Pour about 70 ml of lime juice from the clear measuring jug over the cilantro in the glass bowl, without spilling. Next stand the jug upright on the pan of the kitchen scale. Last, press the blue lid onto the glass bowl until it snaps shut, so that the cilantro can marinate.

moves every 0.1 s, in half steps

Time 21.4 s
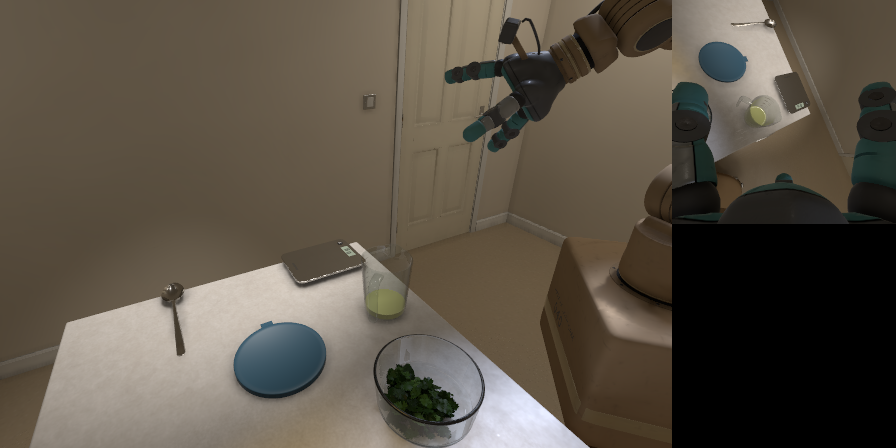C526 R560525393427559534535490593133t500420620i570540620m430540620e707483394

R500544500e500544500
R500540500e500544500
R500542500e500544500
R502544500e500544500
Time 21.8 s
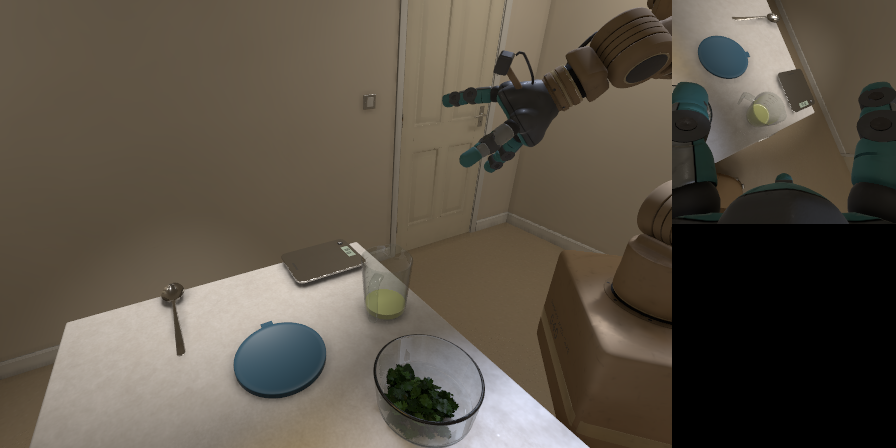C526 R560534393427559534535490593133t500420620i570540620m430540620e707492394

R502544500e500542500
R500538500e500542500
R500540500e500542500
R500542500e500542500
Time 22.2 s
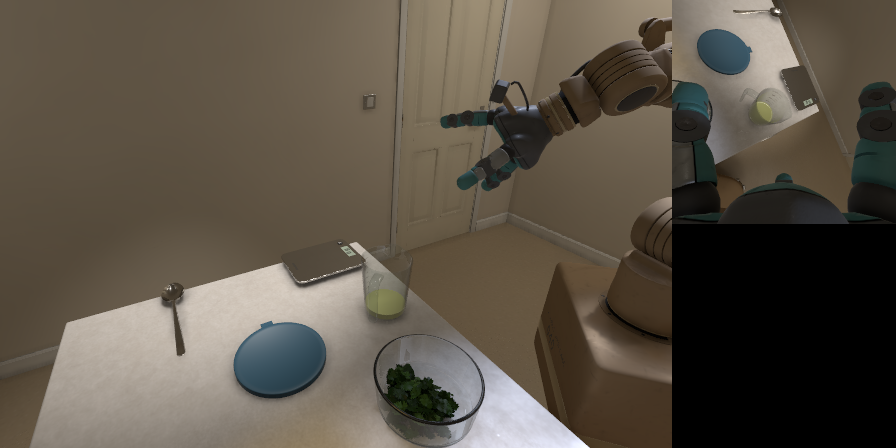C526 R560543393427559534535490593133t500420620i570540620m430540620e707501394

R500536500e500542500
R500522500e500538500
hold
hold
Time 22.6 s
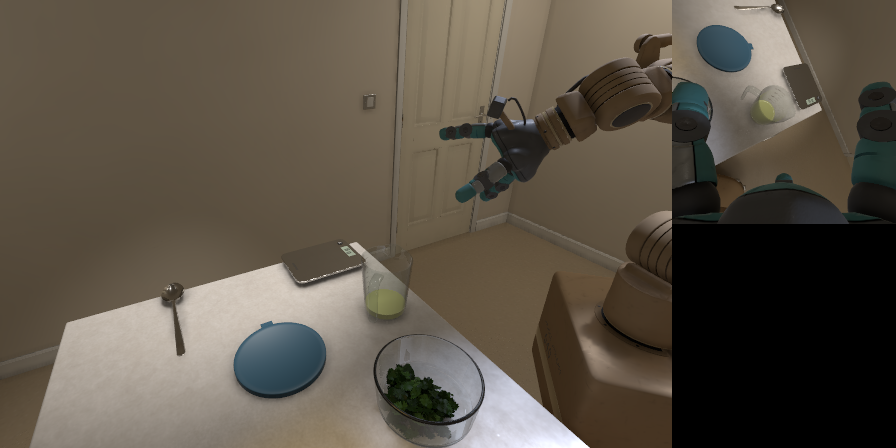C526 R560547393427559534535490593133t500420620i570540620m430540620e707508394

hold
hold
hold
R485516508506502487500
R465532517510504471500
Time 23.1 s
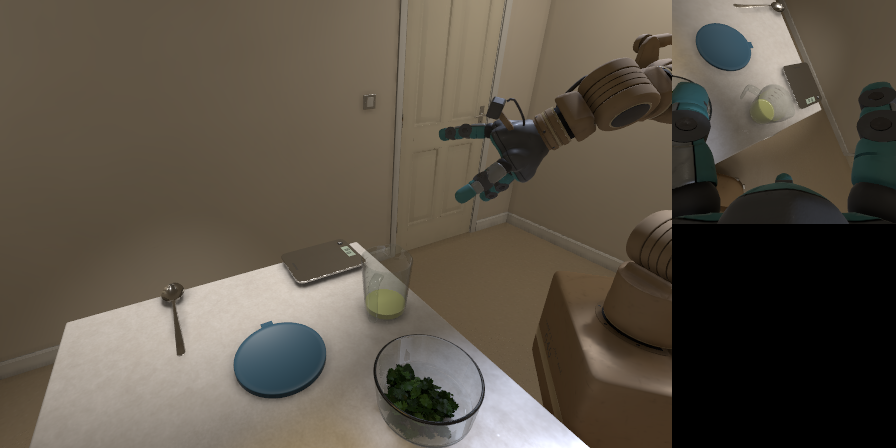C526 R560548393429561535536488593133t500420620i570540620m430540620e705506393

R442550524514504456500
R431562530514500443500
R424568536509496435500
R424572538504494430500
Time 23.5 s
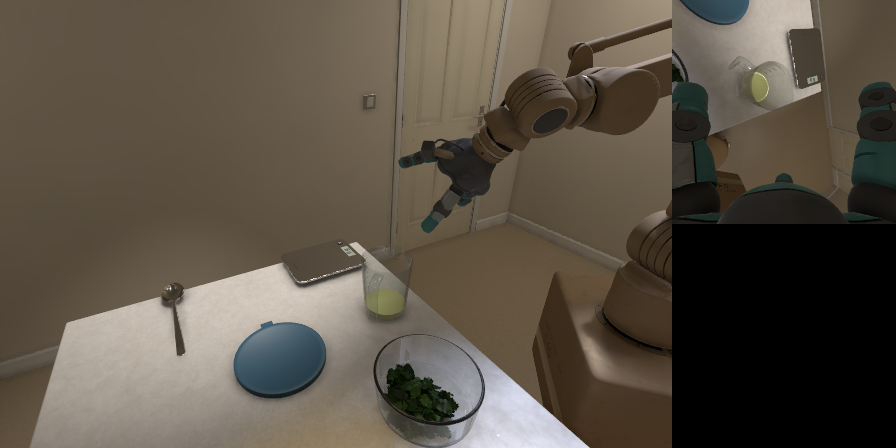C526 R546561400456579542527467590133t500420620i570540620m430540620e675496387

R428578538500490433500
R438582540494486441500
R456586538490488454500
R475586537491492466500
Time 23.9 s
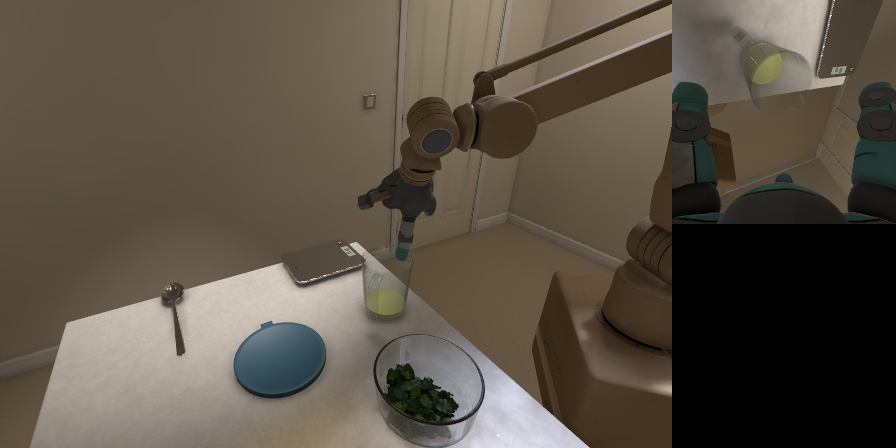C526 R533579408490592538503463593133t500420620i570540620m430540620e641496386

R488570529493494481500
R495552520495496489500
R501526510
hold
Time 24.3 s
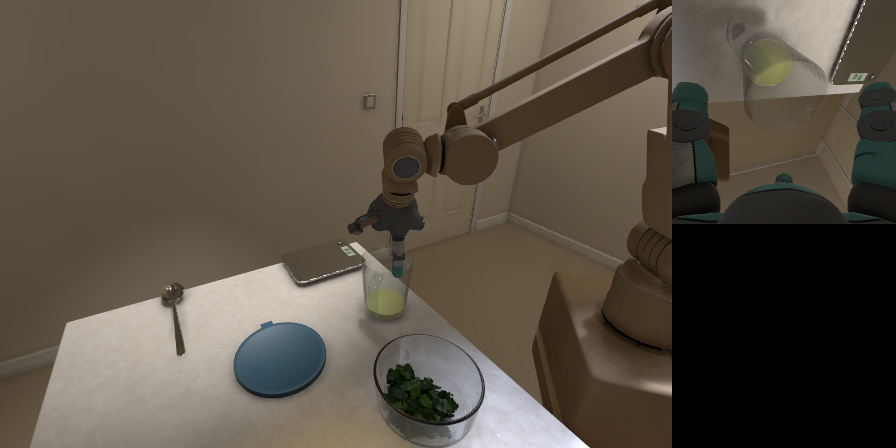C526 R531590412499594534496466594133t500420620i570540620m430540620e631499387

hold
hold
hold
R499518506
R498538514
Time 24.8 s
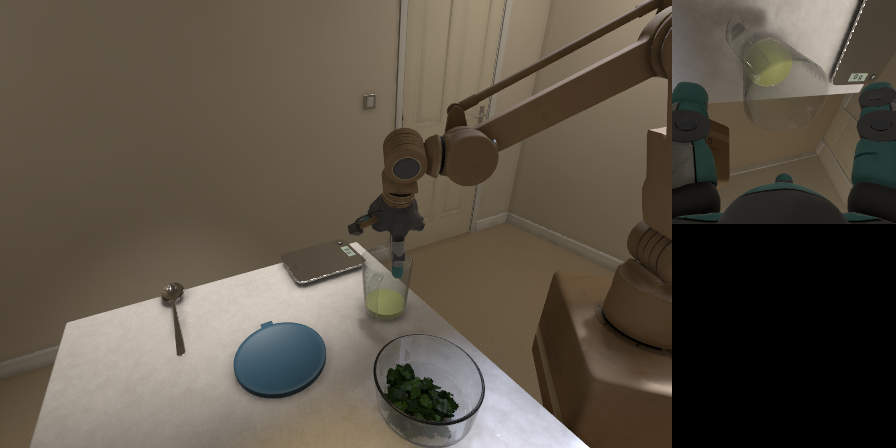C526 R532591413499594534497466594133t500420620i570540620m430540620e631500387

R495556520
R495562523
R495558521
R497550518
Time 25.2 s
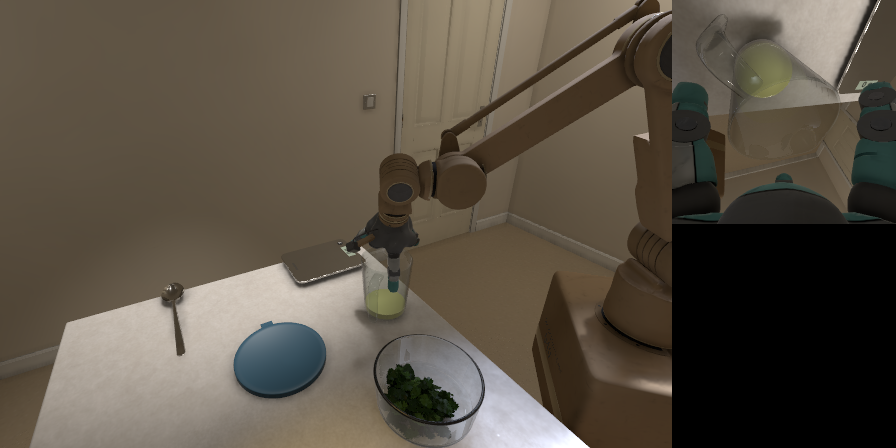C526 R530604417499594534497466594133t500420620i570540620m430540620e623502389

R500540514
R500532512
R499518508
R500506502
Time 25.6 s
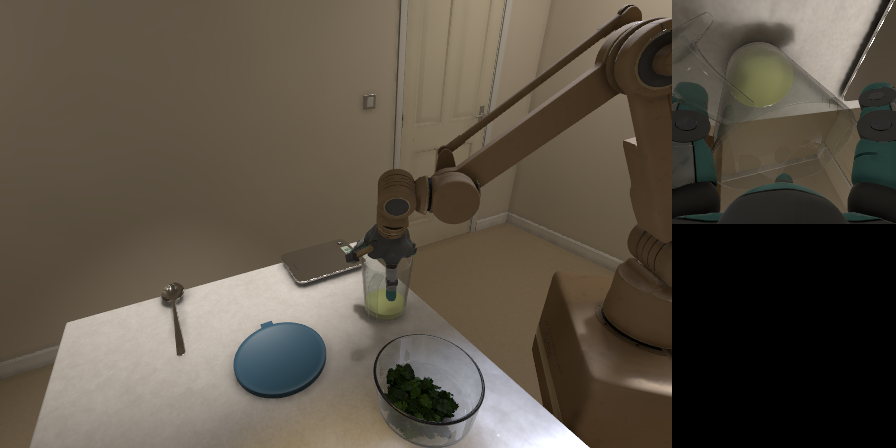C526 R530611420499594534497466594133t500420620i570540620m430540619e619505390

hold
hold
Rt500502500i499499500m502499500
Rt500505500i496498500m505497500
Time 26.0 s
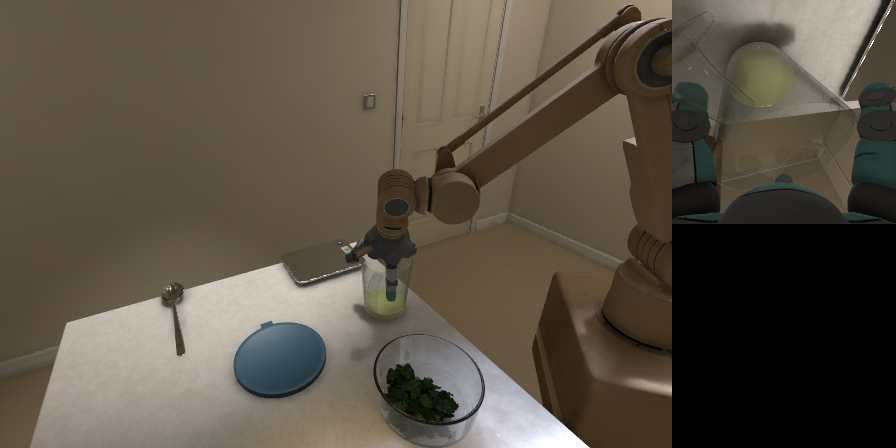C526 R530611420499594534497466594133t500420620i569540620m431540620e619505390

hold
Rt500505500i496498500m504498500
Rt500504500i497498500m498501500
Rt500505500i497498500
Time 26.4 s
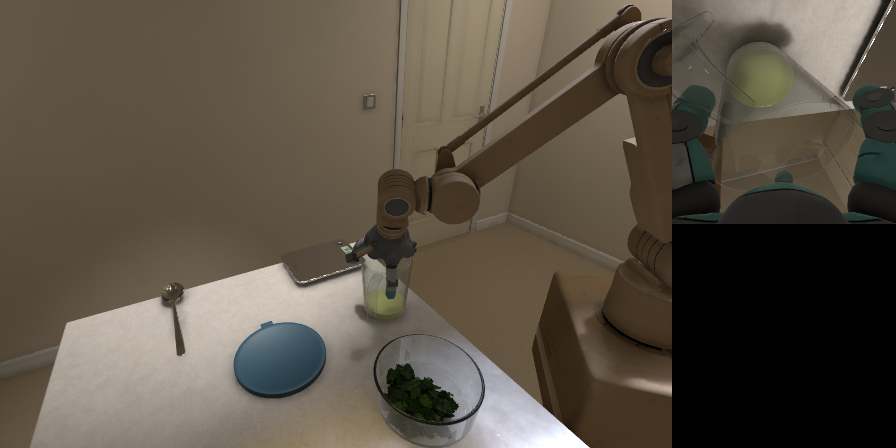C526 R530611420499594534497466594129t500427620i564537620m434538620e619505390

Rt500504500i497498500m498501500
Rt500504500i497498500
Rt500504500i497498499
Rt500504500i497498499
Rt500499500i497498500
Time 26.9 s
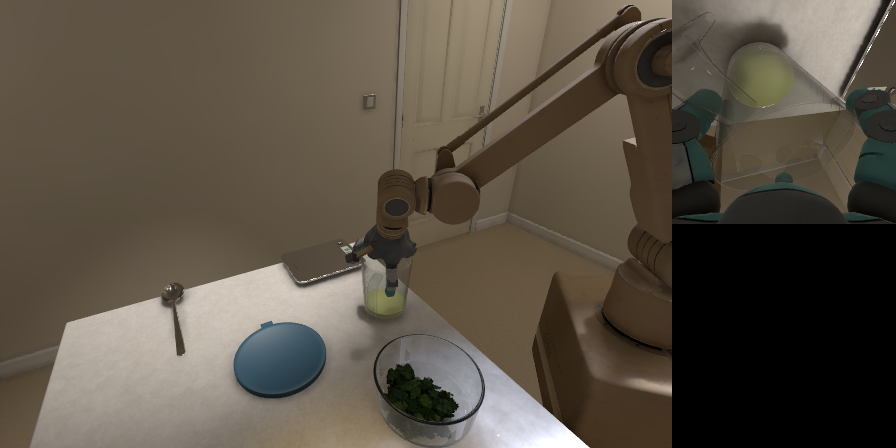C526 R530611419499594534497466594123t500432620i560534619m432539620e619505390

Rt500503500i497498501m505497502
Rt500510501i487493502m515491504
Rt500518501i478487501m524486505
Rt500520501i475486500m525485504
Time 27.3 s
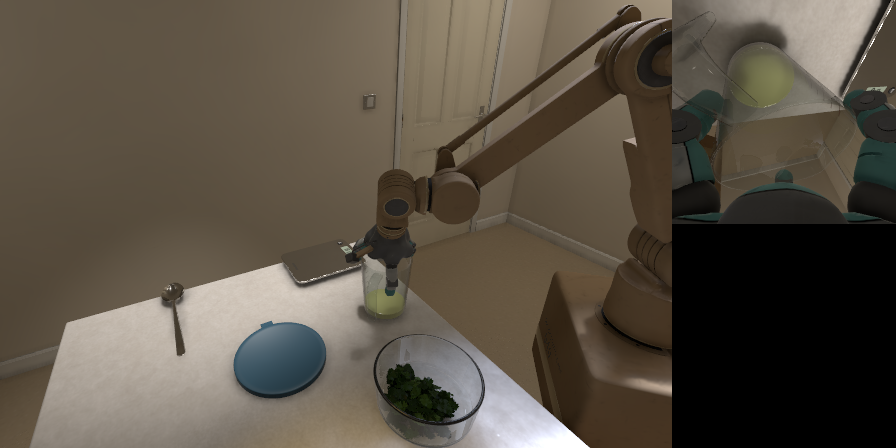C526 R530611420499594534497466594117t500433620i558533620m437536621e619505390

hold
hold
R502480500
R502460500
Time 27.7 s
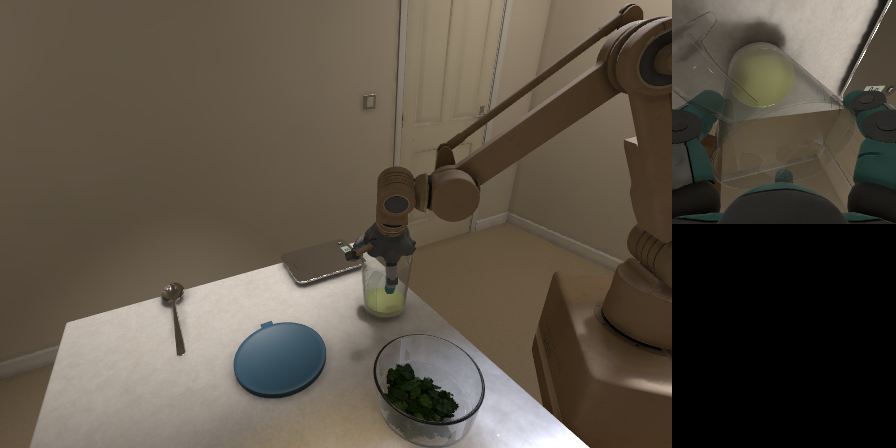C526 R530608420499594534497466594116t500434620i557533620m437536621e620504390

R502450500
R500452500
R500470500
hold
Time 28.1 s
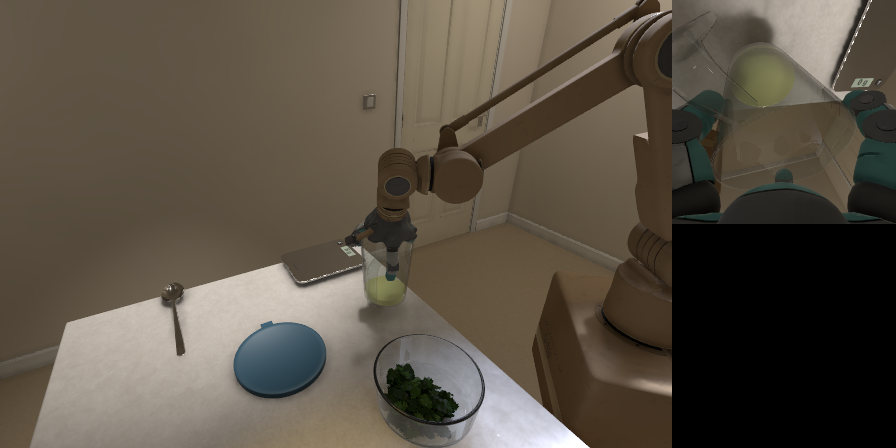C526 R530601420499594534497466594116t500434620i557533620m437536621e624502390

Ri477485499m521487503
Ri477485499
R501496496i477485499
R502486484500498500500i477485499
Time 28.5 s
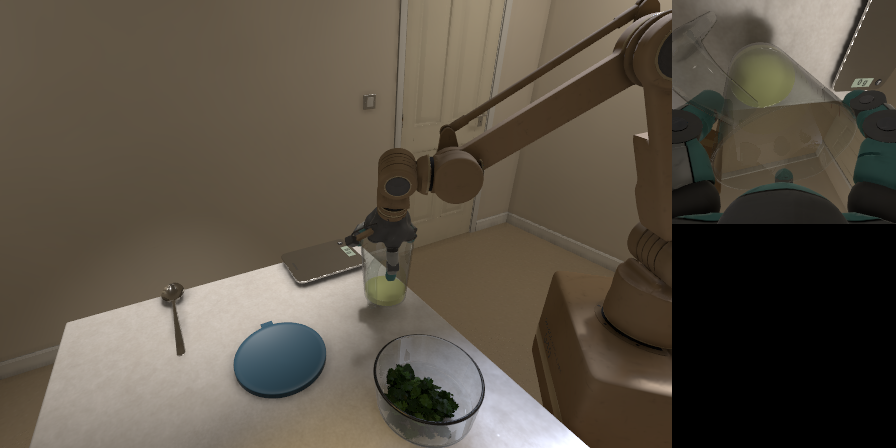C526 R530600419499594534497466594116t500434620i557533620m438536621e625502390

R505474468i477484499
R507464451500496500500i477484499
R509456437500494500500i477484499
R509450424494492501500i477484499
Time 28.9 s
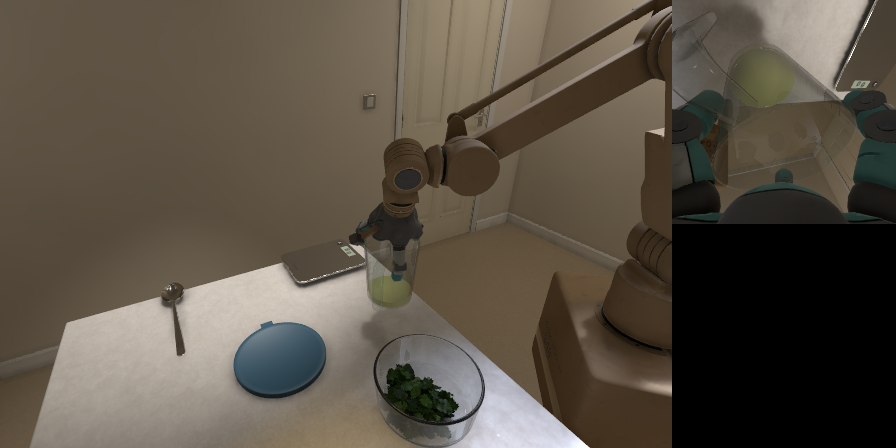C526 R531593408497594534493466594116t500434620i557533620m438536621e630500387

R506448414487490504500i477484499
R503452408481490507500i478484499
R502462403474490510500i478483499
R502478401470492510500i478483499m520488504
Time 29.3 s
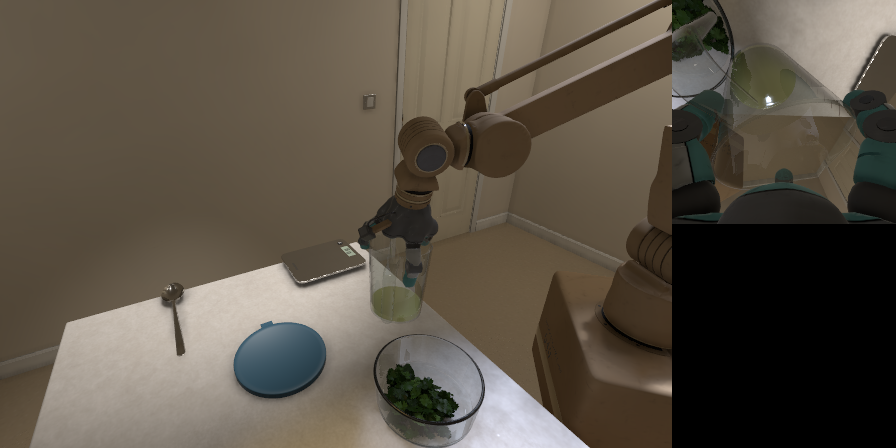C526 R532584388490598519488480597116t500434620i557533620m438536621e638497384

R502490399466492511500i478483499
R500498401464490511500i478483499
R501502407464490511500i478483499
R502506413464492509500i478483499
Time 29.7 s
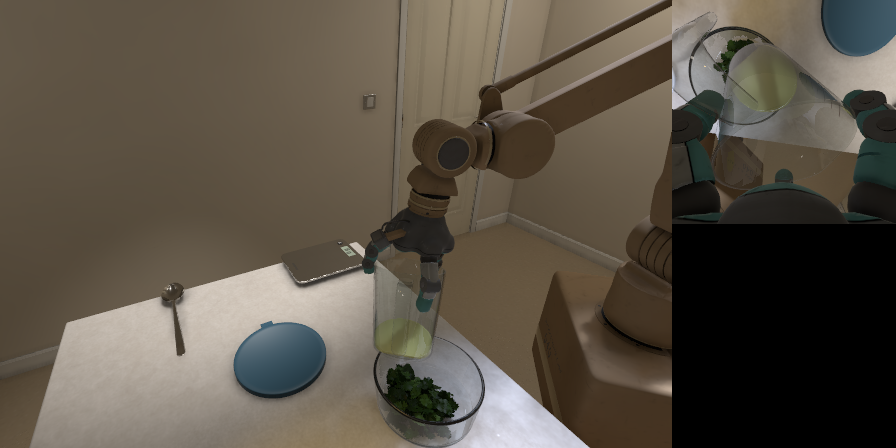C526 R532584368482598494482502598116t500434620i557533620m437536621e643496383

R502510419464492509500i478482499
R500510427464492509500i478482499
R501508434464492509500i478482499
R502508442467494507500i478482499
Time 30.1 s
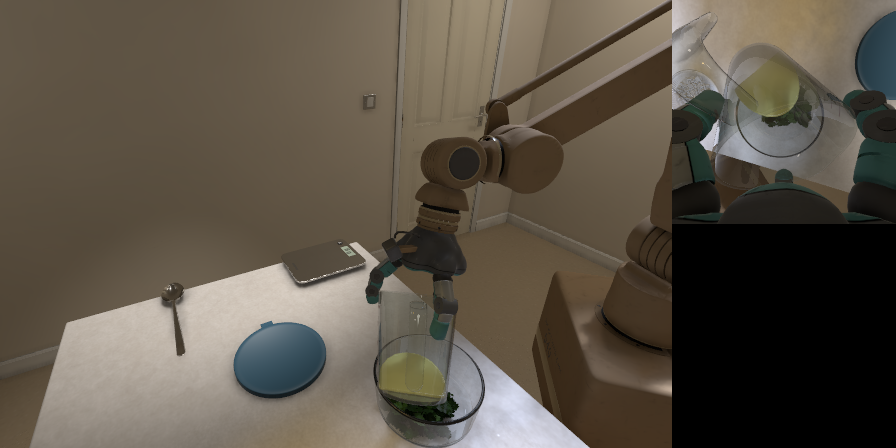C526 R533586353478593470476525594116t500434620i557533620m437536621e643496383

R501514448471494506500i478482499
R501524454473494504500i478482499
R502532460475494504500i478482499
R501536468477496505500i478482499m520488504
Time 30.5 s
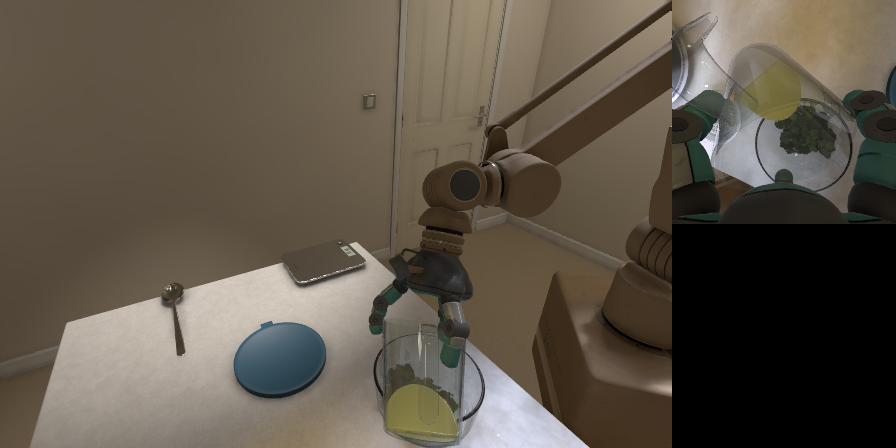C526 R533592343476585453471540587116t500434620i557533620m437536621e639497382

R500536472477498505500i478482499m520488504
R501534476479500503500i478482499m520488504
R501530478482500501500i478482499
R501526482484500502500i478481499
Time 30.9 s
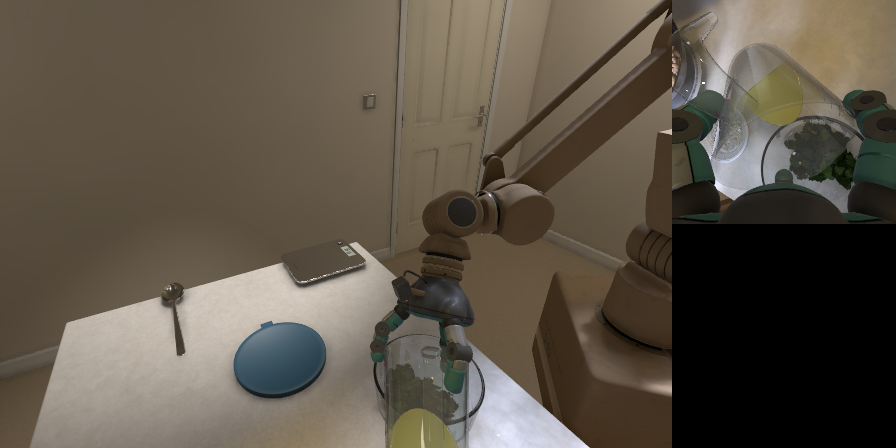C526 R533599337475577442470551581116t500434620i557533620m437536621e632499381

R500524486486500502500i478481499m520488504
R500518488488500502500i478481499m520488504
R501512490488500502500t501519500i478481499m520488504
Rt501519500i478481499m519488504
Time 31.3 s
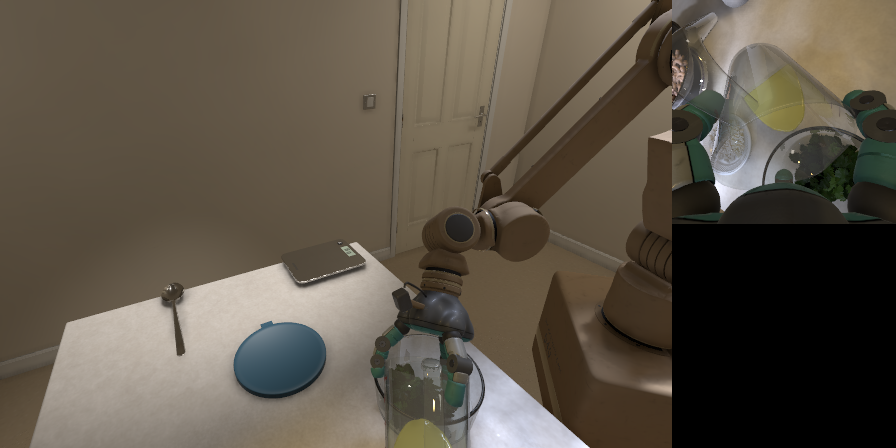C526 R533603335473571435469558576116t500434620i557533620m437536621e627501381

Rt501519500i478481499m519488504
Rt501519500i478481499
Rt501519500i478481499
Rt501519500i478481499
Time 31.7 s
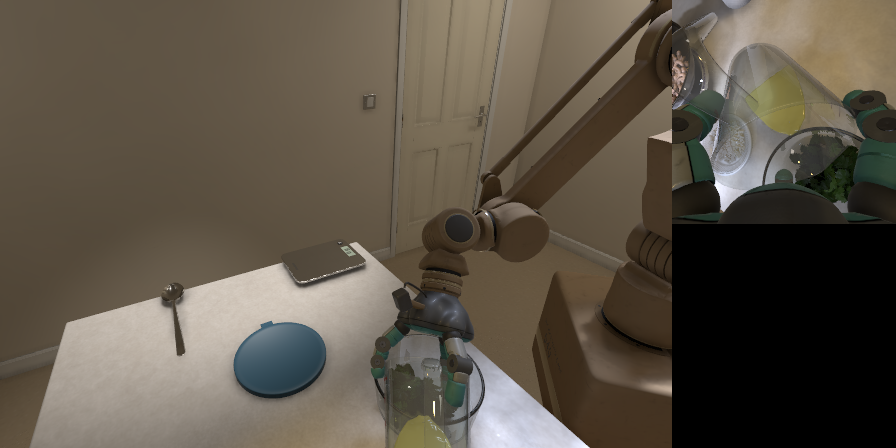C526 R533603335474571435469558576116t500434620i557533620m437536621e627501381

Rt501519500i478481499
Rt501519500i478481499m519489504
Rt501519500i478481499
R500498500t501519500i478481499
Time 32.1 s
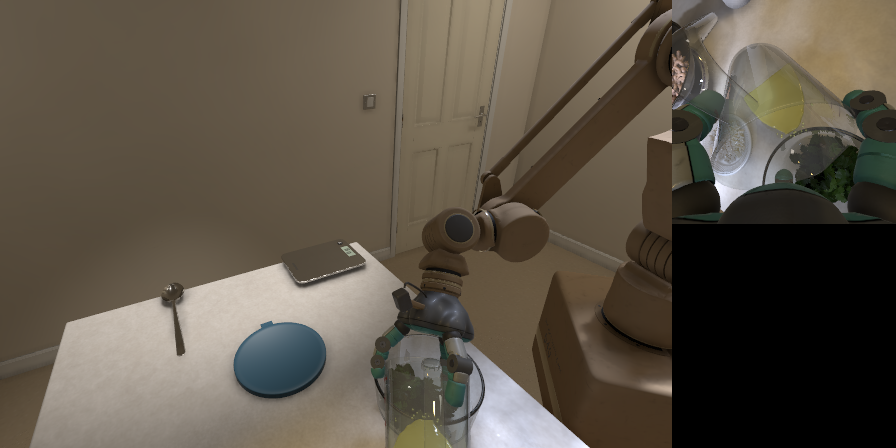C526 R533603335474571435469558576116t500434620i557533620m437536621e627501381

Rt501519500i478481499
Rt501519500i478480499m518489504
Rt501519500i478480499m518489504
Rt501519500i478480499m518489504
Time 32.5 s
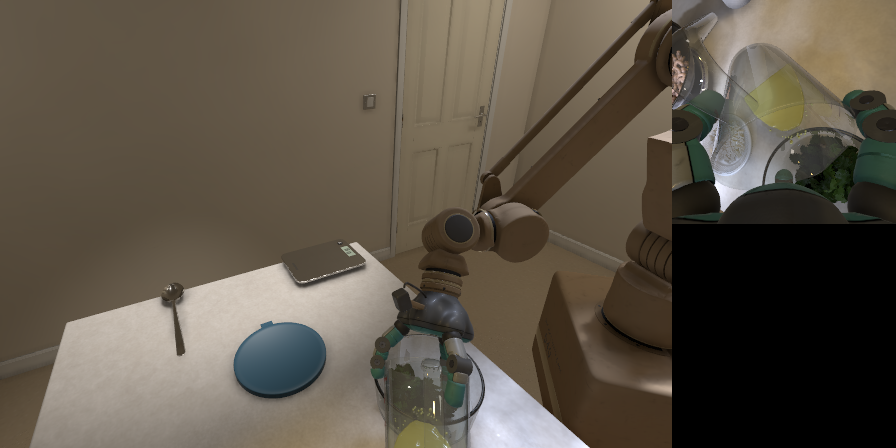C526 R533603335474571435469558576116t500434620i557533620m437537621e627501381

Rt501519500i478480499m518489504
Rt501519500i478480499m518489504
Rt501519500i478480499
Rt501519500i478480499m518489504
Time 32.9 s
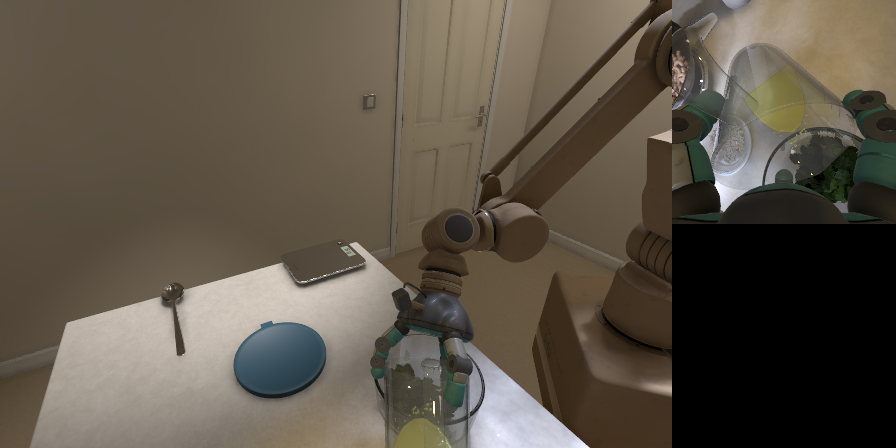C526 R533603335474571435469558576116t500434620i557533620m437537621e627501381

Rt501519500i478480499m518489504
Rt501519500i478480499m518489504
Rt501519500i478480499m517489504
Rt501519500i478480499
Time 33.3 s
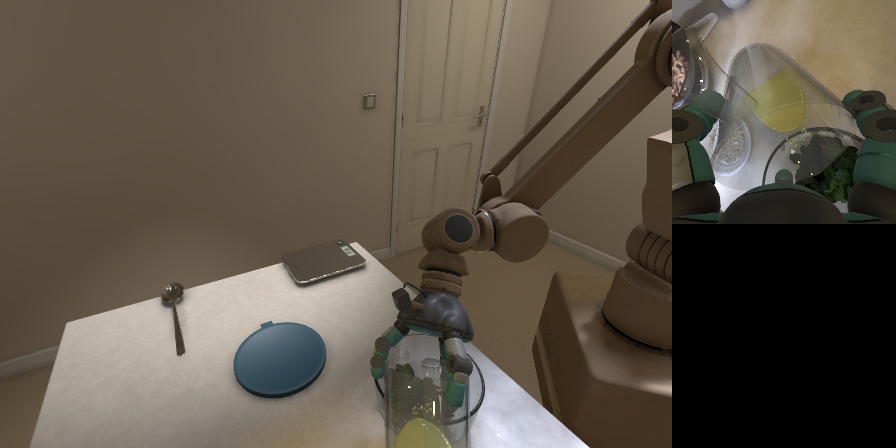C526 R533603335474571435469558576116t500434620i557533620m437537621e627501381

Rt501519500i478480499
Rt501519500i478480499
Rt501519500i478480499
Rt501520500i478480499
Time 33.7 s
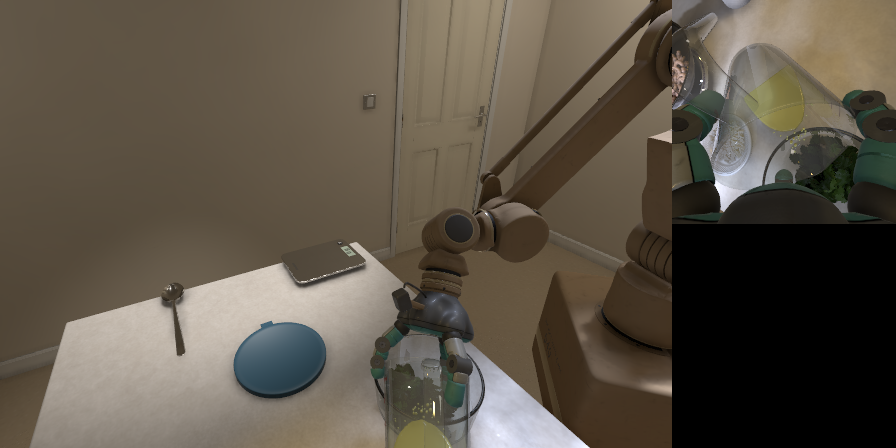C526 R533603335474571435469558576116t500434620i557533620m437537621e627501381

Rt501520500i478480499m517490504
Rt501520500i478480499
R502498500t501520500i478479499
R504498501496500501500t501520500i478479499
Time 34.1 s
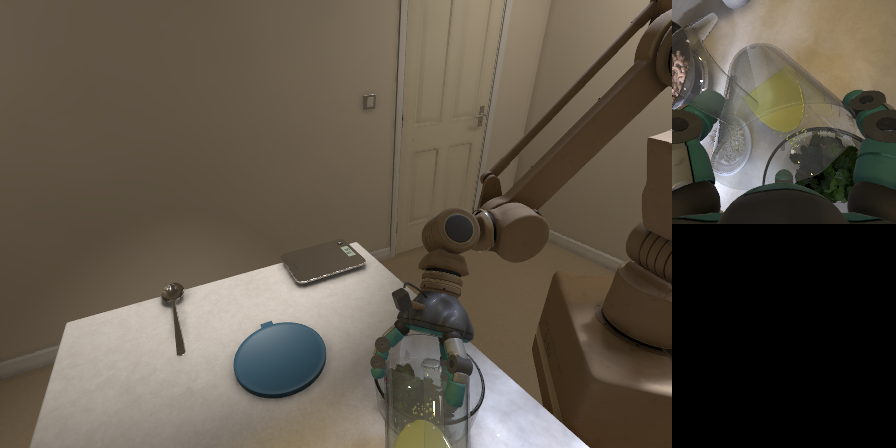C526 R533603335474571435469558576116t500434620i557533620m437537621e627501381

R504500501t501520500i478479499
R504500503494500501500t501520500i478479499
R501498504492500501500t501520500i478479499m516490504
R501498506490500501500t501520500i478479499m516490504
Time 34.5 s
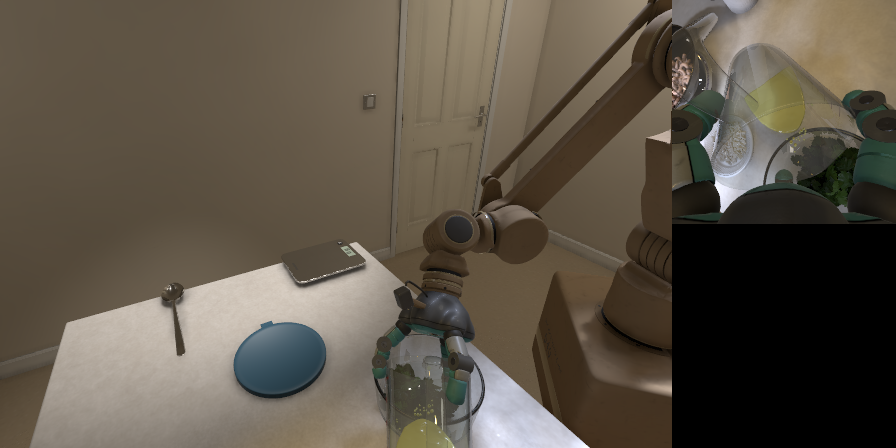C526 R533604335473568432469561573116t500434620i557533620m436537621e626501381

R501500506490500501500t501520500i478479499m516490504
R501500506490500503500t501520500i478479499m516490504
R501500506490500503500t501520500i478479499m516490504
R503500507490500503500t501520500i478479499m516490504
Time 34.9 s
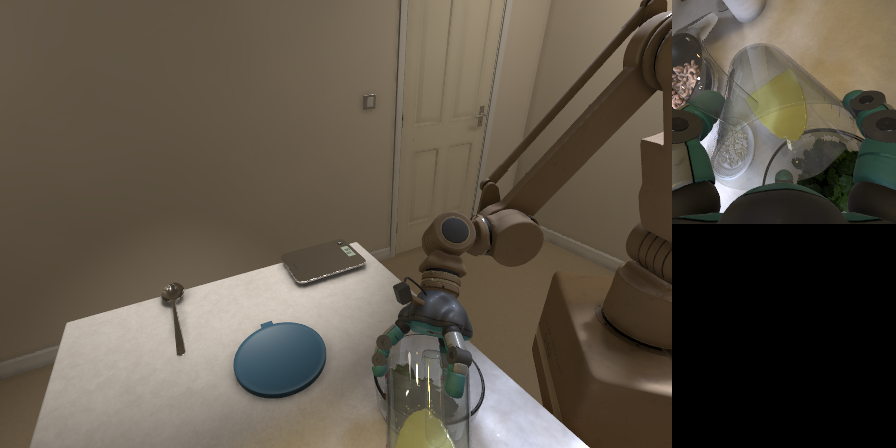C526 R533604336472563427468565569116t500434620i557533620m436537621e624502382

R503500505490500501500t501520500i478479498m516490504
R501498504492500501500t501520500i478479498m516490504
R501500504494500501500t501520500i478479498m516490504
Rt501520500i478479499m516490504
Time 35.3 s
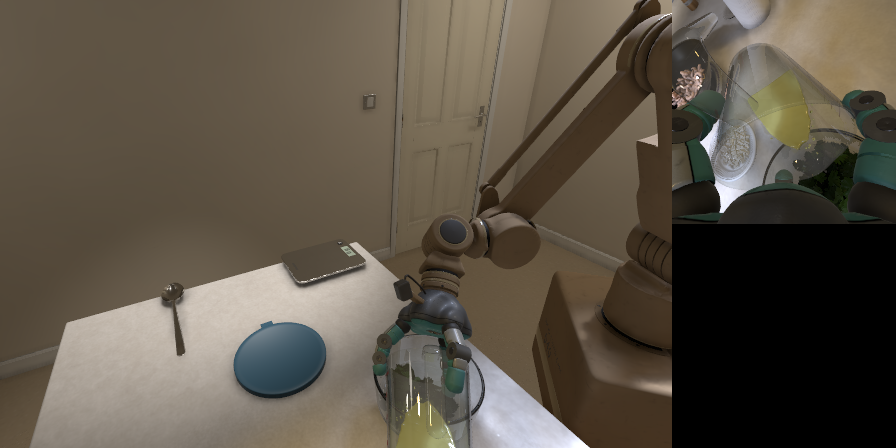C526 R534604337472559424468568566116t500434620i557533620m436537621e622503383

R502498502496500501500t501520500i478479499m516490504
R502498502494500501500t501520500i478479499m516490504
R501500504494500501500t501520500i478479498m516490504
R499500504494500501500t501520500i478479498m516490504
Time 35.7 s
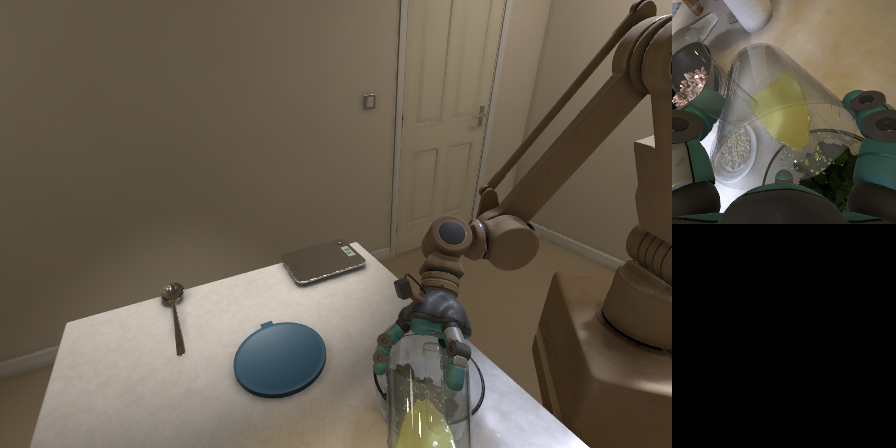C526 R534604338471557423467570563116t500434620i557533620m436537621e621503383

Rt501520500i478479498m515490504
R502498502496500501500t501520500i478479498m515490504
R501498504494500501500t501520500i478479498m515490504
Rt501520500i478479498m515490504
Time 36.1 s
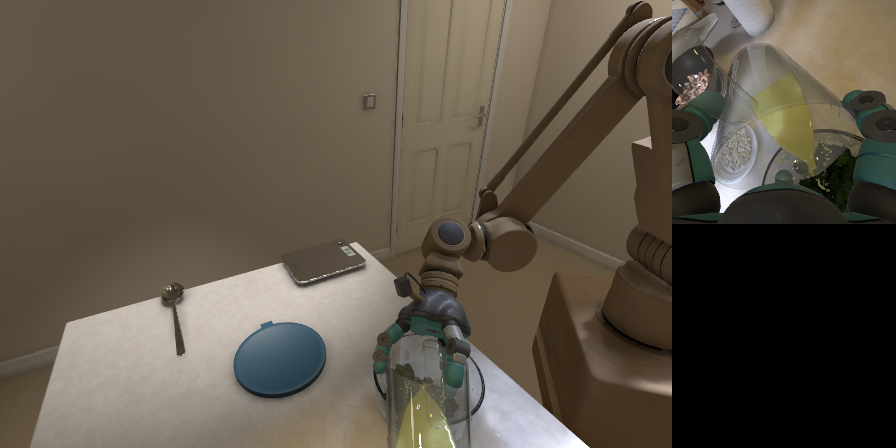C526 R534604338471554421467572561116t500434620i557533620m436537621e620504384

R502500502494500499500t500519499i476486498m526485502
R504500503494500501500
hold
R501500504496500501500
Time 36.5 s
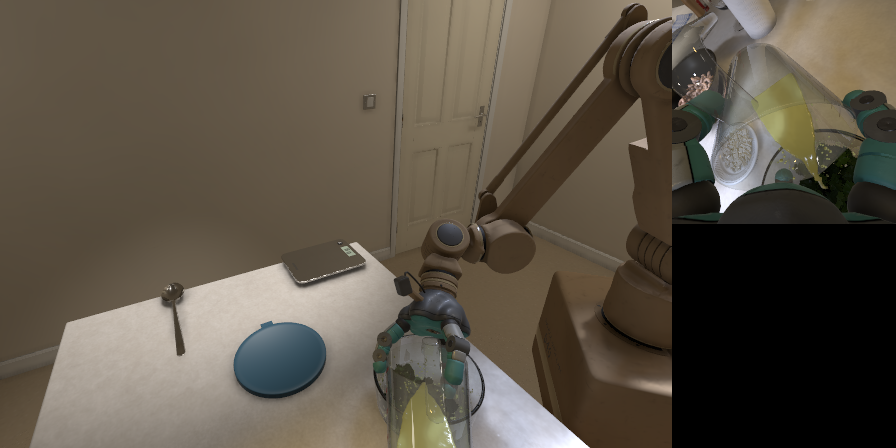C526 R534605339471552420467573559115t500434620i557533620m438536620e619505384

R500500502494500501500
R499500504494500501500
hold
R503498505496500501500
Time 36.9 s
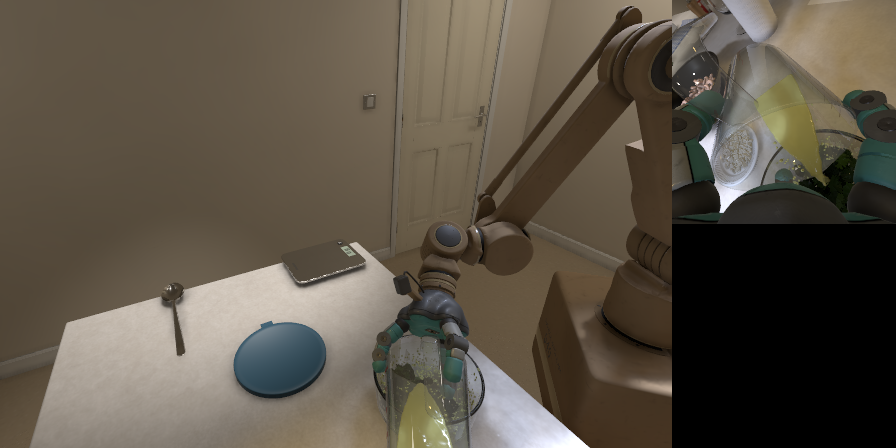C526 R534605339470549418466575557115t500434620i557533620m439535620e617505385

R504498503494500501500
R502500502
R500500502494500499500
R500500502
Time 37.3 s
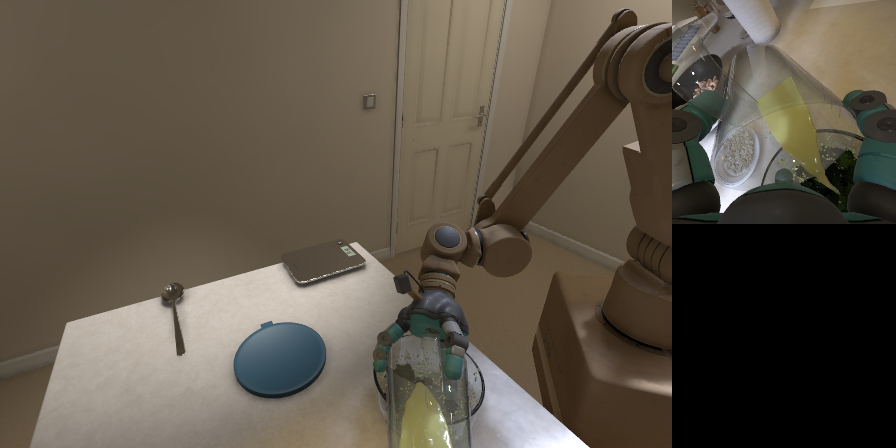C526 R534605340470546416466577554115t500434620i557533620m439535620e616506385

R501500504496500501500
hold
hold
R500498500
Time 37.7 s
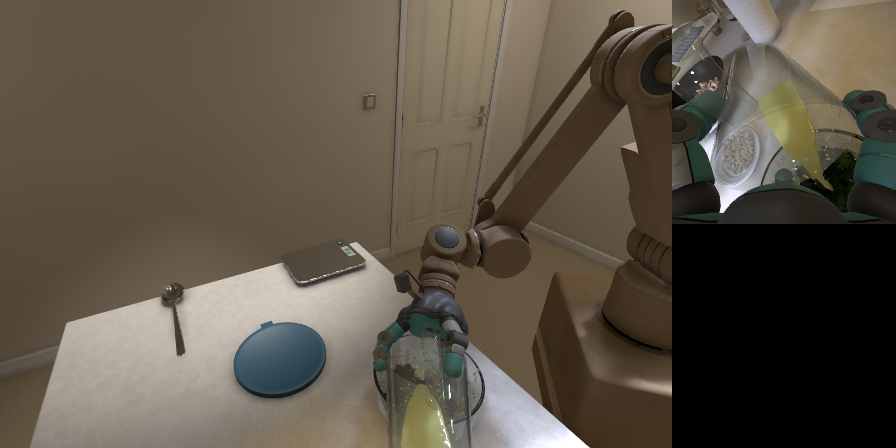C526 R534605340470545416466577554115t500434620i557533620m439535620e615507385

hold
Rt500519500i476485499m523487503
Ri476485499
Ri476485499
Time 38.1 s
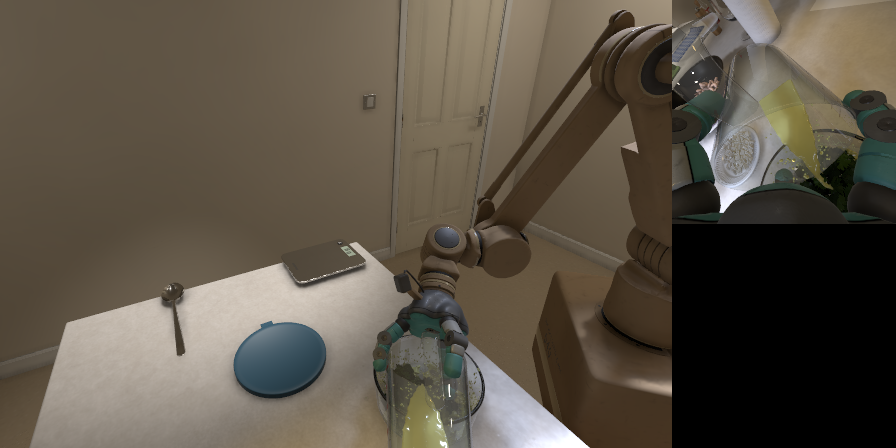C526 R534605340470545416466577554115t500434620i557533620m438536620e615507385

Ri476485499
Ri476484499
Ri476484499
Ri476484499
